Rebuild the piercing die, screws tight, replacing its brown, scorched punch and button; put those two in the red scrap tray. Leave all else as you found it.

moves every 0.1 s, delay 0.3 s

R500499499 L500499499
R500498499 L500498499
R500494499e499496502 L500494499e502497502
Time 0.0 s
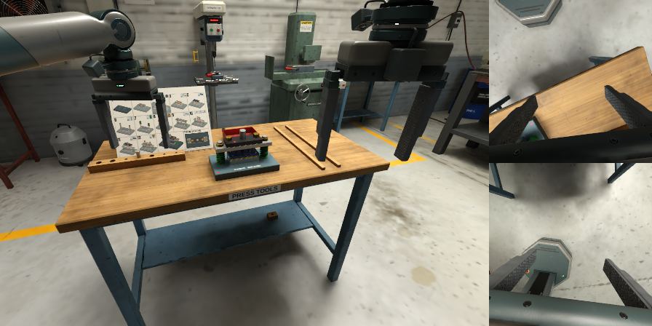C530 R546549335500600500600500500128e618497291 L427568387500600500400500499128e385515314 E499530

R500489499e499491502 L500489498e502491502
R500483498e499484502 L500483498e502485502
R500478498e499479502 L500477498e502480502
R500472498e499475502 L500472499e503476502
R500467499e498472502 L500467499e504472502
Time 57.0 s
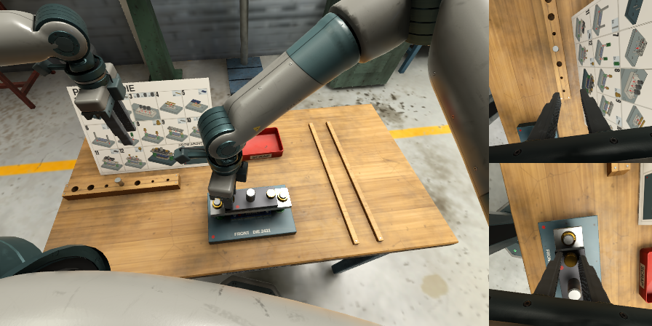C557 R487642313500600500521500598031e556528328 L419619349500600500489500599038e348542304 E512556

R501499498500574500500
R501499499500574500500e497497499
R501499498500574500500
R501499499500573500500
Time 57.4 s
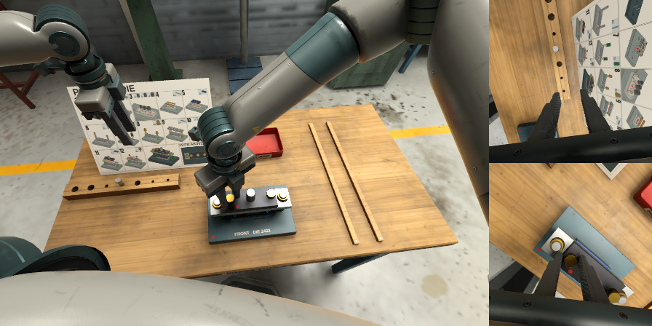C557 R487643314500600500584500555031e556527328 L419619349500600500489500599038e348542304 E512556

R501500498500573500500e499500500
R501500499500573500500
R501500499500574500500e497497499
R501499499501574500500
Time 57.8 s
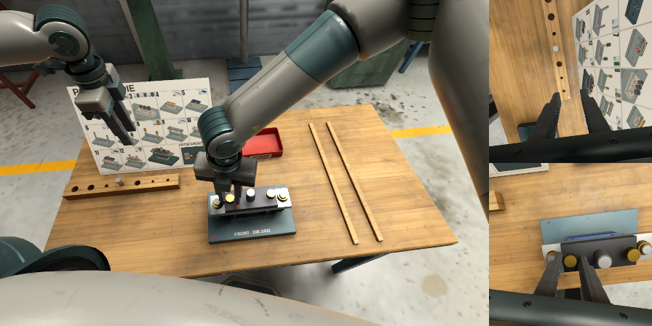C557 R487642314500600500597500475031e555526327 L419619349500600500489500599038e348542304 E512556

R501499498501574500500
R501499498501573500500
R500499498500573500500e498498500
R501499499500573500500
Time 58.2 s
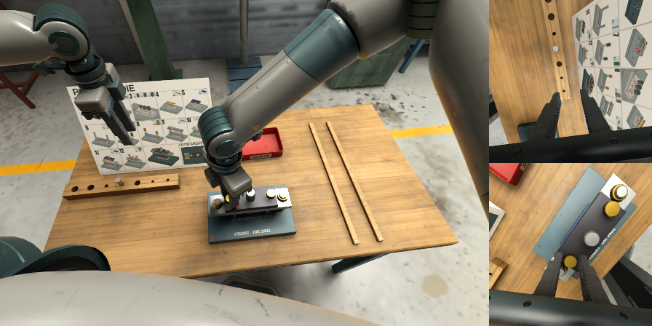C557 R487643314500600500547500412031e554525327 L419619349500600500489500599038e348542304 E512556

R501499499500574500500
R501500498500574500500e497497499
R500500498501574500500
R500499499501573500500
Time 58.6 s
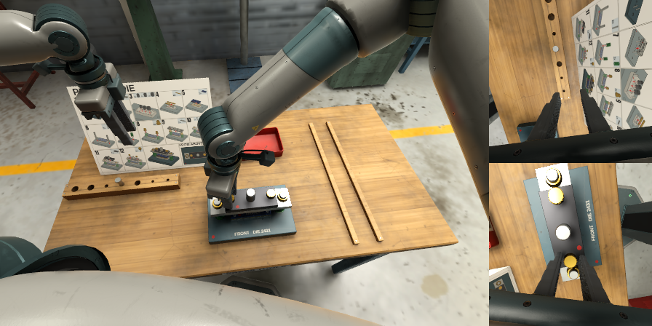C557 R487643314500600500467500406031e553524327 L419619349500600500489500599038e348542304 E512556

R501499499501573500500
R501499499500574500500e498497499
R502500499500574500500
R501500499500574500500
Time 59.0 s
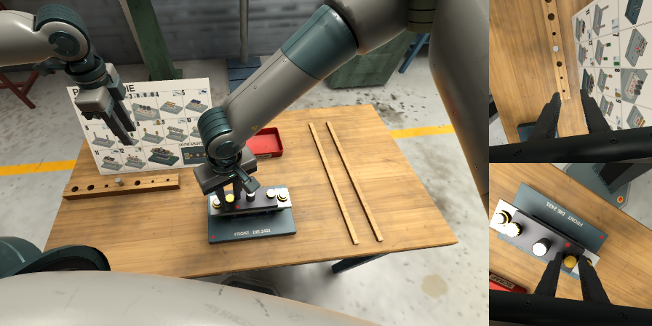C557 R487643313500600500408500461031e552523326 L419619349500600500489500599038e348542304 E512556

R501499499500561500500
R500499498500539500500
hold
hold
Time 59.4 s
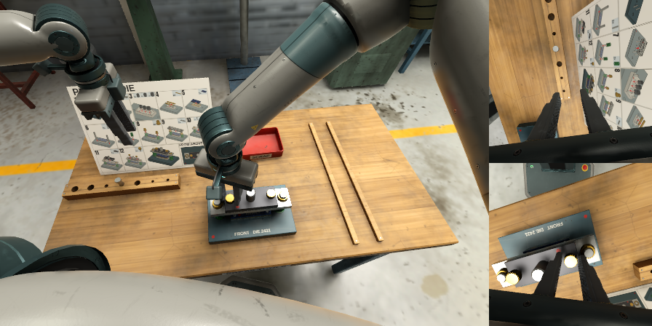C557 R487643314500600500409500542031e552522326 L419619349500600500489500599038e348542304 E512556

R501499499
hold
R501499499501500500469
hold
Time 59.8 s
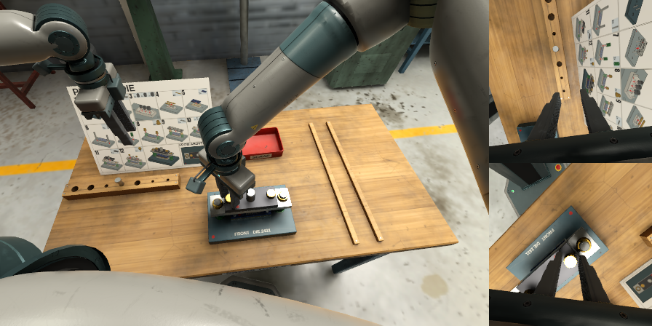C557 R487643313500600500429500570031e551521326 L419619349500600500489500599038e348542304 E512556

hold
R501499498500500500500
hold
hold
hold
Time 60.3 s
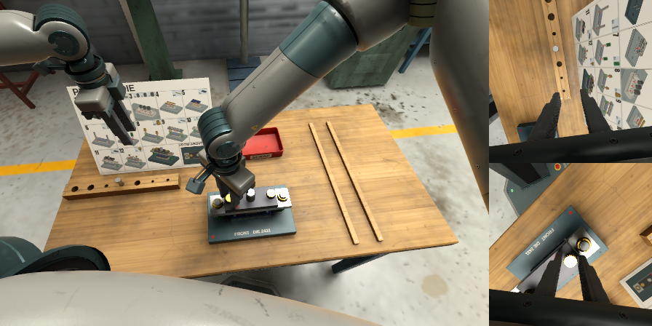C557 R487643314500600500429500570031e551521326 L419619349500600500489500599038e348542304 E512556

hold
R501500499500496500500
R501499499500477500500e499500500
R501499499500455500500
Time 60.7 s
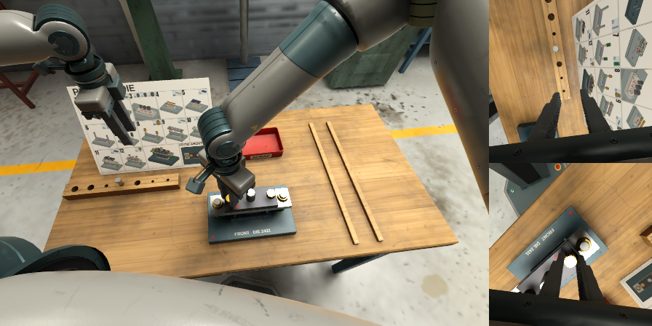C557 R487643313500600500429500570023e551521326 L419619349500600500489500599038e348542304 E512556

R501499499500437500500
R501499499500430500500e504506502
R501499499500427500500
R501499499500427500500e503505502
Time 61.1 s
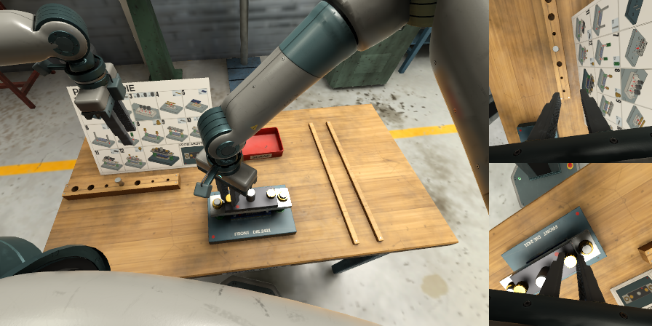C557 R487643314500600500411500546023e551521326 L419619349500600500489500599038e348542304 E512556

R501499499500426500500
R501499499500426500500e504506502
R501499499500426500500e502505501
R501499499500427500500
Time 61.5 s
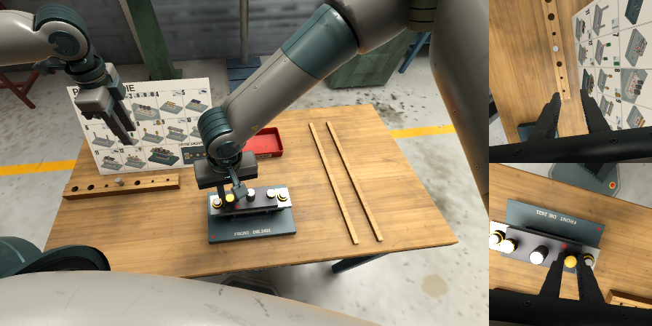C557 R487643313500600500405500468023e552523326 L419619349500600500489500599038e348542304 E512556

R501499499500427500500
R501499499500427500500e501504501
R501499499500426500500
R501499499500426500500
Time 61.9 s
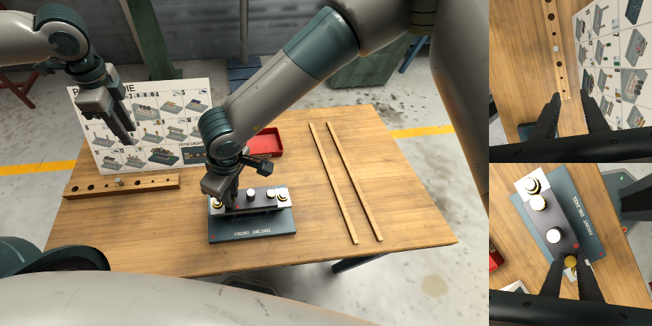C557 R487643314500600500460500408023e554524327 L419619349500600500489500599038e348542304 E512556

R501499499500426500500e501504501
R501499499500426500500
R501499498500426500500
R501499498500426500500e501505501
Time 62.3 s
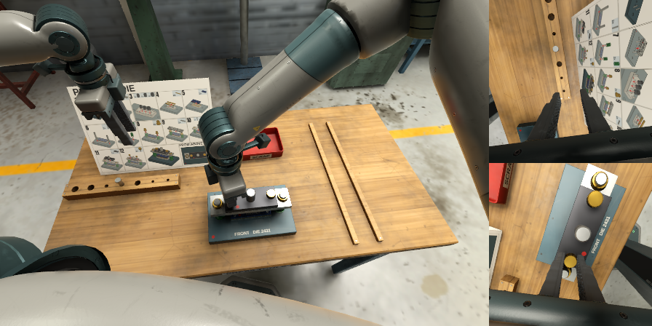C557 R487643314500600500541500409023e554525327 L419619349500600500489500599038e348542304 E512556

R501499498500427500500
R501499498500427500500e499502500
R501499498500427500500
R501499498500426500500
